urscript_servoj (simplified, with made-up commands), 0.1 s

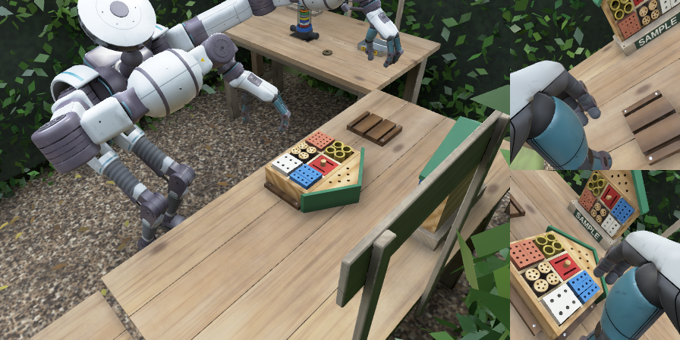R joints 151 40 -90 110 79 -80 65, 742 -53 255, 1 2 -100, 99 13 1, 100, tips 21 -2 153, 30 118 155, 6 118 155. L joints 153 51 -107 62 108 -64 -9, 940 470 245, 1 0 -100, -95 30 0, 51, tips 21 -23 153, 30 -94 155, 6 -94 154. Torso joints 256. Camera 1230 -882 940, -40 62 -68, 87 49 -7
right: servoj([2.6423, 0.7057, -1.5750, 1.9269, 1.3798, -1.4038, 1.1333])
right: rq_move(41)
right: set_thumb([0.021, -0.002, 0.153])
right: set_index([0.030, 0.118, 0.155])
right: set_middle([0.006, 0.118, 0.155])
left: servoj([2.6708, 0.8922, -1.8622, 1.0784, 1.8790, -1.1138, -0.1552])
left: rq_move(147)
left: set_thumb([0.021, -0.023, 0.153])
left: set_index([0.030, -0.094, 0.155])
left: set_middle([0.006, -0.094, 0.154])
set_torso([0.256])

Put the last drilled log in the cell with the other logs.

right: servoj([2.6630, 0.7252, -1.5795, 1.9439, 1.3997, -1.4199, 1.1292])
right: rq_move(42)
right: set_middle([0.006, 0.117, 0.155])
left: servoj([2.6684, 0.8917, -1.8629, 1.0776, 1.8787, -1.1121, -0.1559])
left: set_thumb([0.021, -0.022, 0.153])
set_torso([0.257])
